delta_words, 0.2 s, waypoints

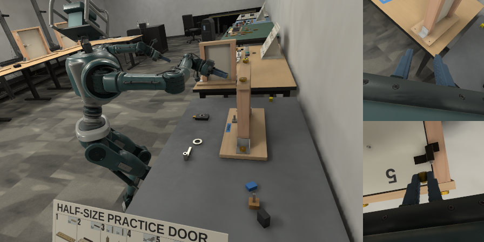R 175 357 1087, 87 41 -27, 29 1 96, 15. L -149 347 1581, 78 57 25, 30 -1 -95, 39. Base. Camera 1378, -7 48 88, 99 14 0

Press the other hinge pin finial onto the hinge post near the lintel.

R right 28 up 7 away 11 tipnear 2 ccw 1 tipright 6 close 15 L right 0 tipaway 0 B500500500
